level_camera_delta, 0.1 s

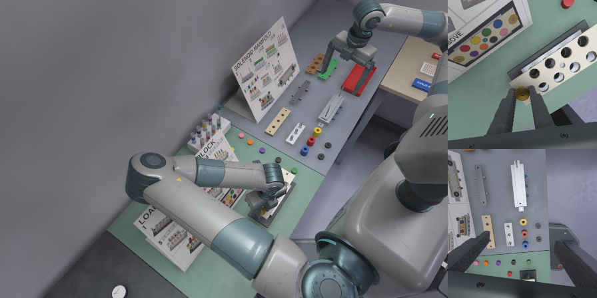R 407 771 774, 0 100 0, 66 0 -76, 128. L 121 1005 372, 0 100 0, 88 0 47, 27. Base. Camera 1095, -1 85 53, 100 1 0

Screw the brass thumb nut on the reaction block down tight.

R500500500 L500501500501572501473 B500500500
